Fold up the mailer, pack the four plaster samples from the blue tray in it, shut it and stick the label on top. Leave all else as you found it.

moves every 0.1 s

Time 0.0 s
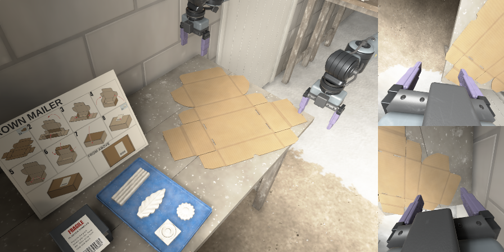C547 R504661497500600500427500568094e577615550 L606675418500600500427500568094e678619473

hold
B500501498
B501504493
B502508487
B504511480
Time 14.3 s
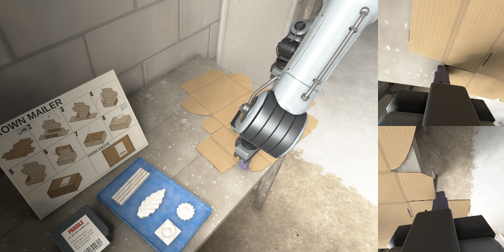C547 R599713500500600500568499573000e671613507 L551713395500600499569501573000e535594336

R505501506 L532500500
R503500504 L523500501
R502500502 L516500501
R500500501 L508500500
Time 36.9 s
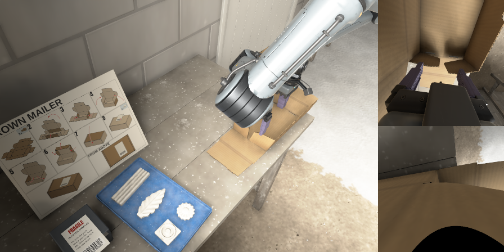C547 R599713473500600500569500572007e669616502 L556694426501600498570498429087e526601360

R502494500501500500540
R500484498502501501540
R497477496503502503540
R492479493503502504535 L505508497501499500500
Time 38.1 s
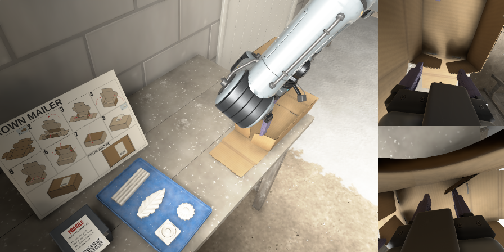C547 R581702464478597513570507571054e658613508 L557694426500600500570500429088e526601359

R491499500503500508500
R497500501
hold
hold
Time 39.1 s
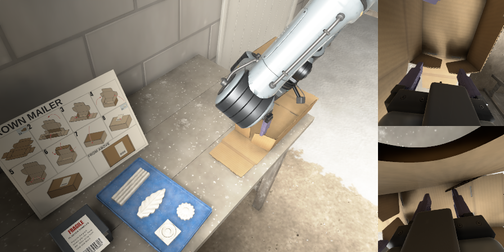C547 R578702464471594515569510571054e655612511 L557694426500600500570500429088e526601359

hold
hold
R511502495502499495500
R522504491503499489500
R539503486497499486500 L505508496
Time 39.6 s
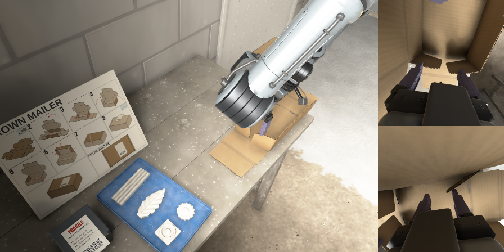C547 R582703462478596517569503572054e656613507 L557694426500600500570500429088e526601359

R554501487490502485500e548509479
R562501502487515488500
R559501520488528490500e566498476
R560501531492536494500
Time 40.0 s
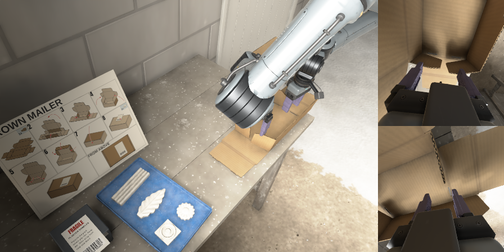C547 R606703463498600502583501556054e681615498 L557694426500600500570500429088e526601359

R558501533497540498500
R551501519500539499500
R540500499501535500500
R517500483500521500500e513494499
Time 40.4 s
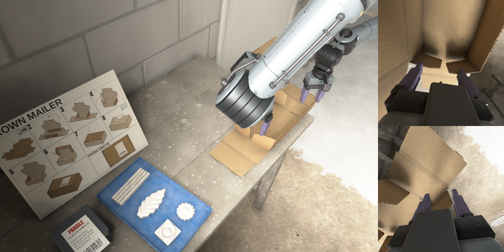C547 R627703471500600500600500501054e703607495 L557694426500600500570500429088e526601359

R495500478500504500500
R482500484501482500500
R483500492500461500500
R482500502500453500500
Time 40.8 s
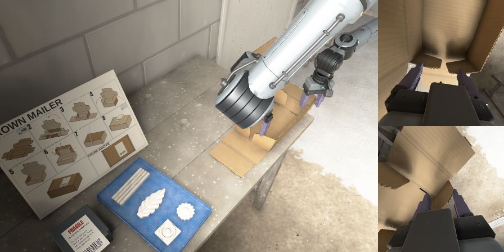C547 R622703464500600500597500524054e696610497 L557694426500600500570500429087e526601359

R479501505500454499500e469508514
R470500501500464499500
R462501497499478500500
R463501487499489500500
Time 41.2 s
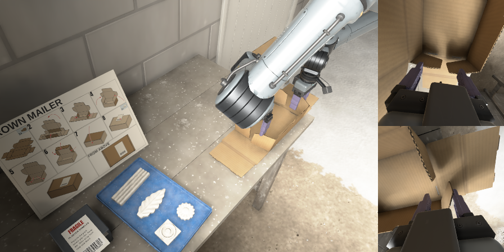C547 R609703465500600500571500570054e682615499 L557694426500600500570501429087e526601359

R468501479
R476501474
R484500473
R493499474
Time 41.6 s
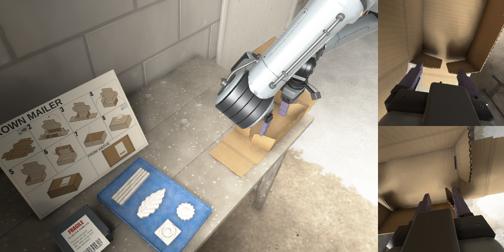C547 R598703457500600500569500572055e671619491 L557694426500600500570500429088e526601359

R499500476
R502500481
R503500487e494500499 L505508497499499500485
R504500497
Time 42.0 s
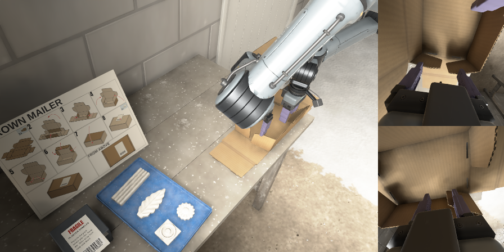C547 R596703447500600500569500572054e668619490 L557694426500600500570500429088e527601359

R504500508 L505508497500499499500
R509501523
R514501536
R514500541
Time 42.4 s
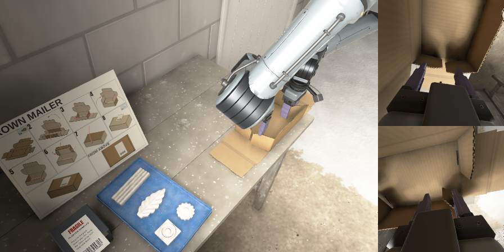C547 R599703456500600500569500572054e673618493 L557695426500600500570500429072e527601359

R510500538500500500472
R507507529
R506515520e498496514
R504519510e493497512
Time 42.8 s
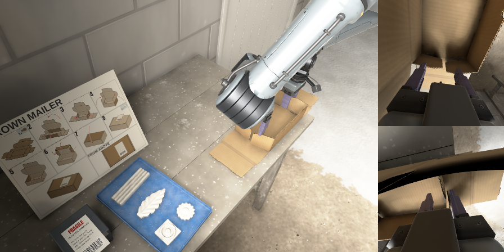C547 R602706469500600500569500572036e676616499 L557695426500600500570500429072e527601359

R503519504e493499507
R502515500e494500503
R501510499500500500474
hold
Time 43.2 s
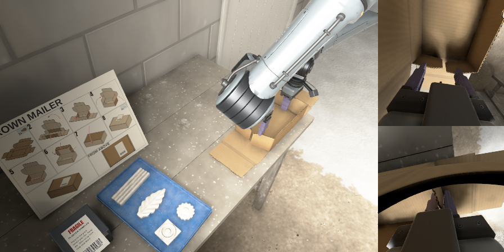C547 R603712470500600500569500572012e674616501 L557695426500600500570500429072e527601359

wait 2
R502501500
R502503500
R502507500
R502508500
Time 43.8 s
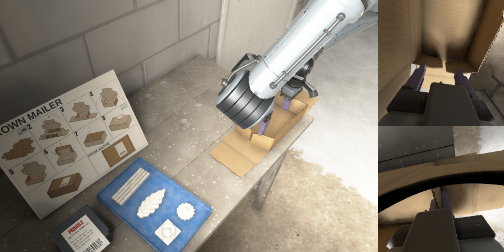C547 R602713470500600500569500572007e673616500 L557695426500600500570500429071e527601359

hold
L504504497
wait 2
L504497497
L504489496499498499491
